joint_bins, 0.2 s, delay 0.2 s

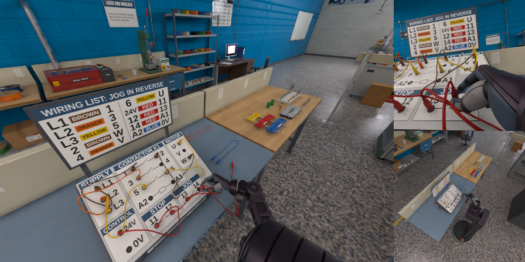R joints -15 18 43 90 106 -67 -38, 371 -343 106, 48 74 -47, 85 -26 46, 2, tips 12 29 105, 13 49 106, 6 38 52, -9 36 47, -18 35 43. Torso joints 782. Base. Head -43 35. Camera 113 -63 670, 60 -56 -58, -69 -73 0

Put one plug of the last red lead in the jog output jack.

129 129 128 126 128 127 127 1 128 128 128 128 128 128 128 128 128 128 128 128 128 128 128 128 128 128 128 128 128
